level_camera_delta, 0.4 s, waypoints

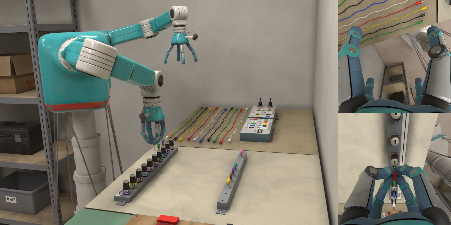R -74 388 1220, -2 100 -1, -46 0 89, 7, tips 0 -10 122, 10 0 122, 0 10 122, -10 0 122. L 46 157 1712, 0 100 0, 13 0 -99, 126, tips 0 73 123, 73 0 123, 0 -73 123, -73 0 123. Base. Camera 498, -1 23 97, 100 5 0

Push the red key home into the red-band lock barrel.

R501517501500500500493t500506497i492499496m500491495r508499496 L500500500 B500500500
